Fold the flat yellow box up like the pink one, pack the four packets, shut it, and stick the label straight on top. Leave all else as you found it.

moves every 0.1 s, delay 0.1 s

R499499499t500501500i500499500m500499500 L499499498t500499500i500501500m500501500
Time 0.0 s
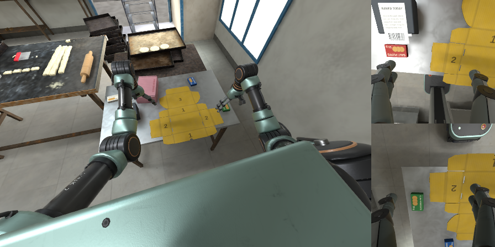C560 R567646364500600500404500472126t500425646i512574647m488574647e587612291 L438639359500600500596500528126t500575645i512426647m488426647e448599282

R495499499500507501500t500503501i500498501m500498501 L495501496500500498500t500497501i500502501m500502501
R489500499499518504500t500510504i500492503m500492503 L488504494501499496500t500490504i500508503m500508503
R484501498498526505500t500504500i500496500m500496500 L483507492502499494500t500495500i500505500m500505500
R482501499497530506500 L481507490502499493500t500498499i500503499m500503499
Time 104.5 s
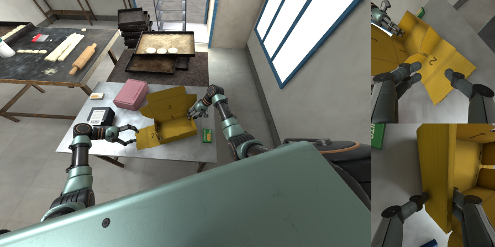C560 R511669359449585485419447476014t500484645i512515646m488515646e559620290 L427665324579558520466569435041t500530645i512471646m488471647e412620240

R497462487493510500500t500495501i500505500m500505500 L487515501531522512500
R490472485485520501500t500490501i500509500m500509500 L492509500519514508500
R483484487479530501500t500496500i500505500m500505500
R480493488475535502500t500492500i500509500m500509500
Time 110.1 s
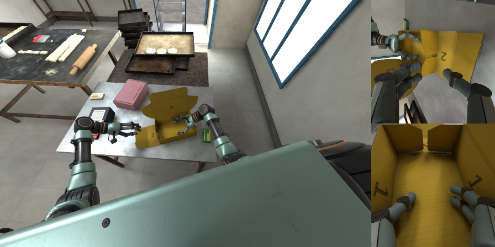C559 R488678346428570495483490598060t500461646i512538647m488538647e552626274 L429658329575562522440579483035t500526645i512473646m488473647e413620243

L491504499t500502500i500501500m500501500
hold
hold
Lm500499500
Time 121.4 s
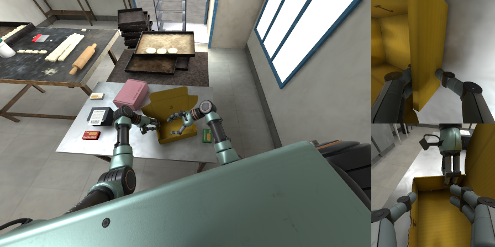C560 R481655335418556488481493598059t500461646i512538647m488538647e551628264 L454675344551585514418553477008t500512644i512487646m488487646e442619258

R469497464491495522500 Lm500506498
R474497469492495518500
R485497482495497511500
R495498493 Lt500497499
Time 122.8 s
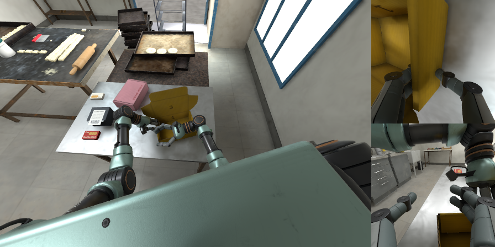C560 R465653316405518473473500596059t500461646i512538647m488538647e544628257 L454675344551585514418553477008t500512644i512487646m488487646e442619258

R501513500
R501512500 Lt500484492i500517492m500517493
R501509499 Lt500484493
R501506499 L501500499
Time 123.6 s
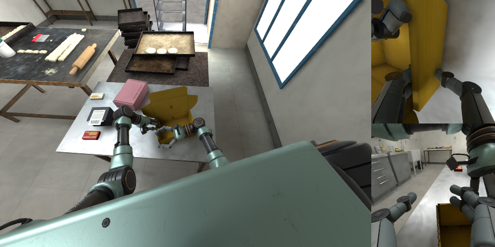C560 R465660317405517473473500596059t500461646i512538647m488538647e545628260 L454675344551585514418552477006t500511644i512488646m488488646e442619258

R501504499
R501505499
R501507499500500500500
R500508499
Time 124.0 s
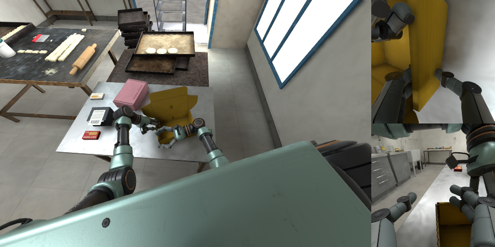C560 R465660317405517473473499596059t500461646i512538647m488537646e545628260 L454675344551585514418552477006t500511644i512488646m488488646e442619258

R501510498
R501511498m500502501
R501513498m500503501
R501514498
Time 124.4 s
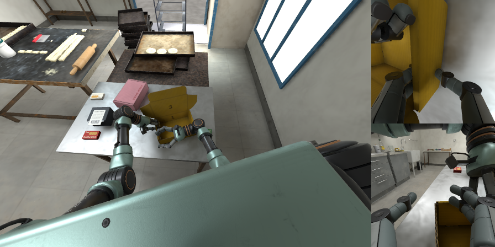C559 R464661318405515474473497596058t500461646i512538647m488536646e544628262 L454675344550585514418552477005t500511644i512488646m488488646e442619259

Rm500504501
Rm500505501 Lt500487494i500514493m500514493
Rm500506501 Lt500491497i500511495m500511495
Lt500495498i500508497m500507497
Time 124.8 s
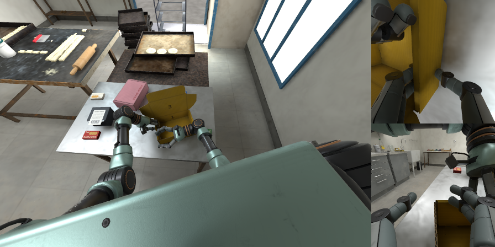C559 R464662318405515474473495596058t500461646i512538647m488535646e544628262 L454675344550585514418552476005t500511644i512488646m488488646e442619259

Rm500507501 Lt500498499i500503499m500503499
Lt500501500i500499500m500499500
Rm500508501 Lt500501500i500498500m500498500
Lt500499500i500500499m500500499
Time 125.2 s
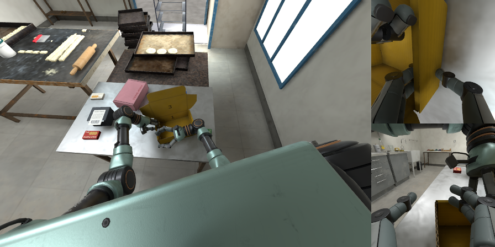C559 R464662318405515474473495596058t500461646i512538647m488536646e544628262 L454675344550585514418552477008t500512644i512487646m488487646e442619259

Rm500509502 Lt500501500i500499500m500499500
Lt500503500i500497500m500497500
R501512498
Rm500509501
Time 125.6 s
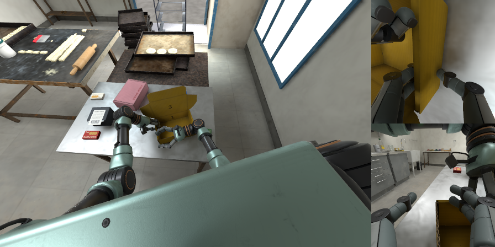C559 R464662318405515474473495596058t500461646i512538647m488537647e544628262 L454675344551585514418553477012t500515644i512485646m488485646e442619259

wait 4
Lt500500499
L499500500
hold
Rm500507500 Lt500499500
L499500501
hold
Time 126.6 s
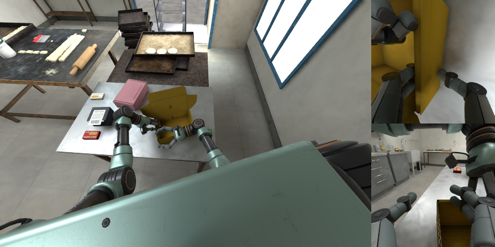C559 R464662318405515474473495596059t500461646i512538647m488539647e544628262 L454675344551585514418553477016t500516643i512483646m488483646e442619259

hold
R501501498m500506501 Lt500503501i500497500m500497500
R504490498 Lt500506501i500495500m500495500
R515478500 Lt500508501i500494500m500494500
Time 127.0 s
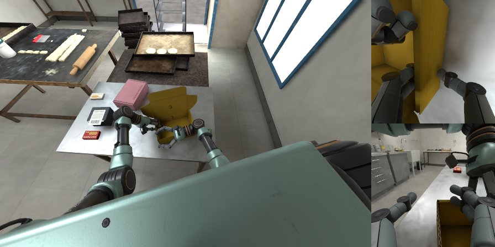C559 R465661318405516474473496596060t500461646i512538647m488540647e544628262 L454675344551585514418553477016t500516644i512483646m488483646e442619259

R530469502498500498500t500498500i500502500 L500496499t500506501
R547474505499502496500m500497499 L501486497t500506501i500495501m500495501
R557483509499504493500t500496500i500504500m500498499 L502475497t500505501i500495501m500495501
R563492515498506489500 L502467497t500505500i500495500m500495500
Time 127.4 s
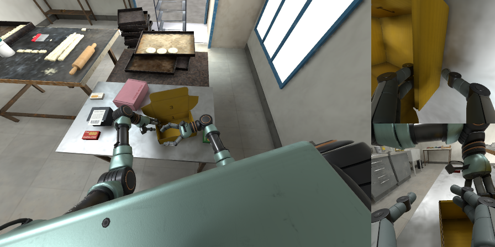C560 R476652318405520474474500597064t500460646i512539647m488543647e554629257 L455673343551585514418553477030t500524645i512477646m488477646e443619257

R565499519498508486500t500495500i500505500m500502500 L500463496
R563502521498509484500 L492463489497494501500t500504500i500496500m500496500
R563503520498509484500t500496500i500504500m500504500 L483466480494487501500m500497500
R564502520499509484500t500497500i500503500m500504500 L470476473490478501500
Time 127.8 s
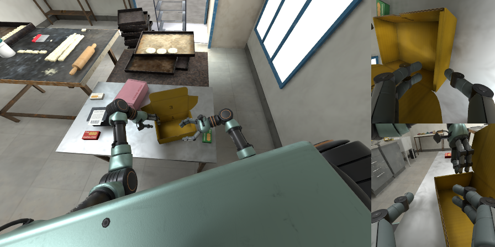C560 R502651326408537483485507599070t500455646i512543647m488543647e578626259 L453659341550585515419552474041t500530645i512472646m488472647e443620256

R563503519499509484500t500496500i500504500m500504500 L461489470487471501500
R563503520499510483500t500496500i500504500m500504500 L455496468485467501500
R563503520498510483500t500496500i500504500m500504500 L455498469485467502500
R563502521499509483500t500496500i500504500m500504500 L455498470485468502500
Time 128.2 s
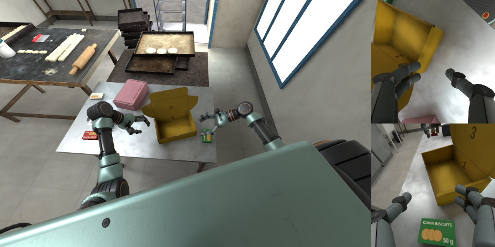C560 R528653335418557494500511599079t500451646i512547647m488547647e602614263 L439653330542589518435543438044t500531646i512470647m488470647e435624247

R564503521499509483500m500503500 L455497469485467502500
R562503521499509484500t500496500i500504500m500504500 L456497470486467502500
R563503521498509484500 L455497469485467502500
R562503520498509484500t500495500i500505500m500505500 L455498470485467501500
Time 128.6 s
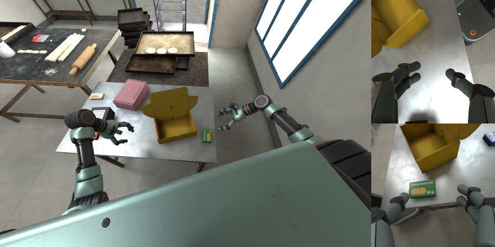C560 R555655344433574502515511598087t500447646i512551647m488552647e618598268 L420652318531594516470526408044t500531646i512470647m488470647e420624236

R563503520499509483500t500497500i500503500m500503500 L455497470486468501500
R563503520499509483500t500495500i500505500m500505500 L459498473487470502500
R564503521499509483500t500497500i500503500m500503500 L465498476488474502500
R563503521499510483500t500495500i500506500m500505500 L479498485493484501500
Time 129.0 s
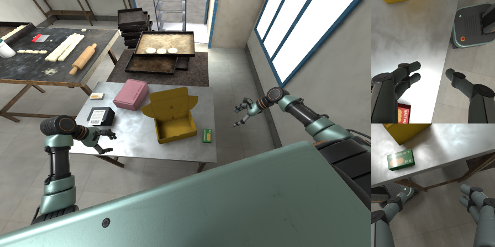C560 R578656352450586507528509596095t500443646i512555647m488556647e624588272 L405651308525596510508508401044t500531646i512470647m488470647e403618227

R561503521499509483500t500497500i500503500m500503500 L492499494497494500500
R553503518499508485500t500496500i500504500m500504500
R541502513499506489500 L501500500500500500500
R522501506499503493500 L500499499
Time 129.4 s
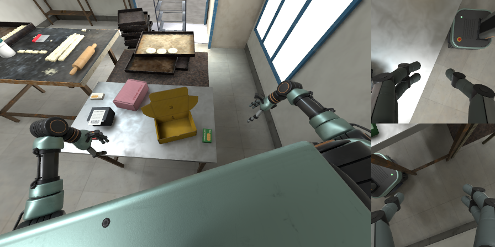C560 R606658362474596510543502590106t500438646i512561647m488561647e623587277 L397651303522597506527500404044t500531646i512470647m488470647e399616224

R508500501
hold
hold
hold
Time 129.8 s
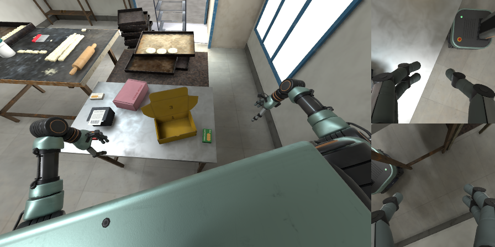C560 R612659363480597510545500589109t500436646i512562647m488562647e621588279 L397651303522597506527500404044t500531646i512470647m488470647e399616224

hold
R499498499 L500500498
L500499497
hold
hold
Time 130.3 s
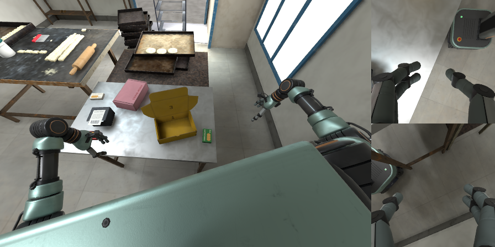C560 R612659363480597510545500589109t500436646i512562647m488562647e621588279 L397651303522597506527500404044t500531646i512470647m488470647e398616224

L500500499
hold
B501501503
B506503513
B512506529
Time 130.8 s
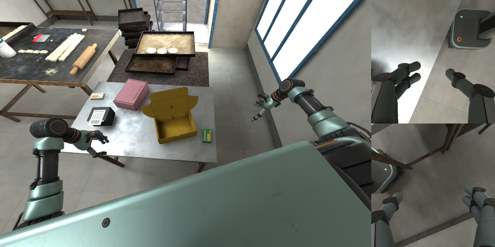C560 R612659363480597510545500589109t500436646i512562647m488562647e621588278 L397651303522597506527500404044t500531646i512470647m488470647e398616224

B518509544
R496499501 B523513557
B527516566
B529517574
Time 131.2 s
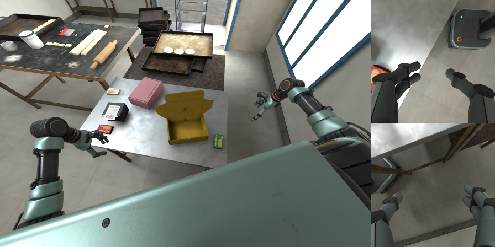C560 R612659364480597510545500589109t500436646i512562647m488562647e623589275 L397651303522597506527500404044t500531646i512470647m488470647e399616225

B530518579
B530518578
B529517572
B526515566
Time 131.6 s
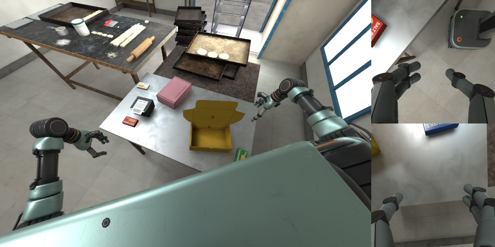C560 R612659363480597510545500589109t500436646i512562647m488562647e624588274 L397651302522597506527500404044t500531646i512470647m488470647e400616225

B522513558
B517510544
B511506528
B505503513
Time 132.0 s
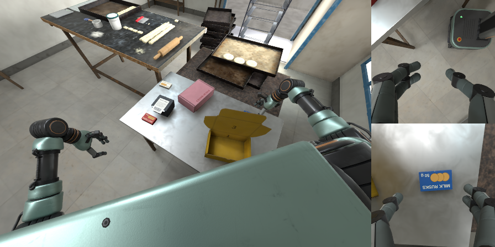C560 R613659363480598510545500589109t500436646i512562647m488562647e624588276 L398651302522597506527500404044t500531646i512470647m488470647e400616223

hold
hold
hold
hold
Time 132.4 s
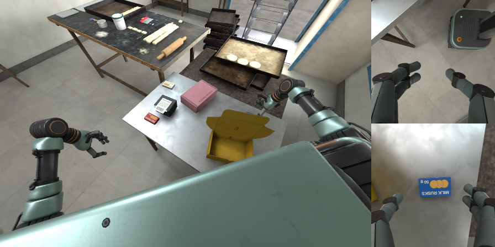C560 R612659363480597510545500589109t500436646i512562647m488562647e621588279 L397650303522597506527500404044t500531646i512470647m488470647e398616224

hold
hold
hold
hold
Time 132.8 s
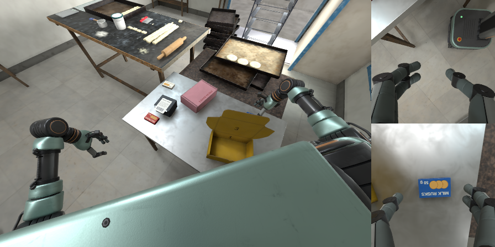C560 R612659363480597510545500589109t500436646i512562647m488562647e622588279 L397651303522597506527500404044t500531646i512470647m488470647e399616224

R500512500
R500526502
R499536502
R500536502
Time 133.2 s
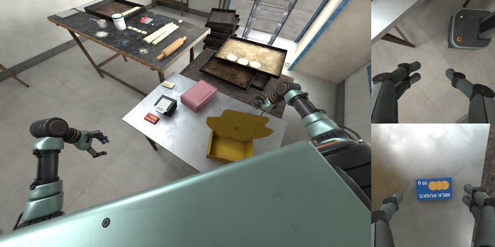C560 R612666364480597510545500589109t500436646i512562647m488562647e618592280 L397651303522597506527500404044t500531646i512470647m488470647e398616224

R500532500
R499525499
R499513499
hold
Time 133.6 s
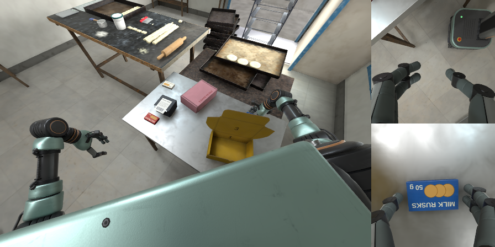C560 R612678364480597510545501589109t500436646i512562647m488562647e611600283 L397651303522597506527500404044t500531646i512470647m488470647e398616224

hold
R500499499t500504500i500497500m500497500
Ri500498500m500498500
Ri500498500
R500499499t500502500i500498500m500498500
Rt500506501i500495501m500495501
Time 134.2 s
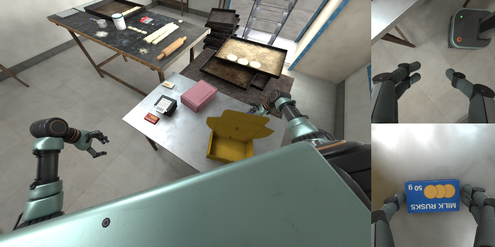C560 R612679365480597510545500589104t500439646i512560647m488561647e610600283 L397651303522597506527500404044t500531646i512470647m488470647e398616224

Rt500511501i500491501m500491501
Rt500507501i500494501m500493501
Rt500506500i500495500m500493500
Rt500506500i500494500m500494500
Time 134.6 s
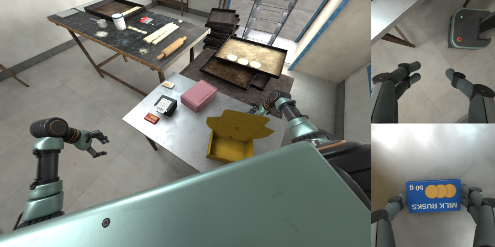C560 R612679365480597510545500589090t500447647i512554648m488556647e610600283 L397651303522597506527500404044t500531646i512470647m488470647e399616224

hold
Rt500508499i500492500m500493500
Rt500509499i500491500m500492500
Ri500491500m500491500
Rt500510500i500490500
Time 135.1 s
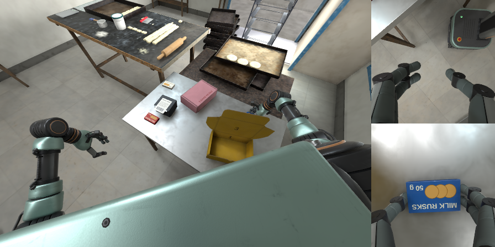C560 R612679365480597510545500589087t500449646i512553647m488553647e610600283 L397651303522597506527500404044t500531646i512470647m488470647e398616224

Rt500511500m500491500
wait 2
R500487499
R500473499
R500459499
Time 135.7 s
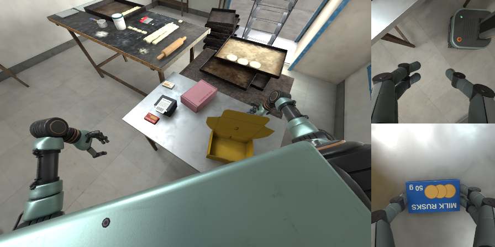C560 R612678364480597510545500589086t500448646i512552647m488552647e611600282 L397651303522597506527500404044t500531646i512470647m488470647e398616224

R500454498
R500458498
R500465499
R499479500
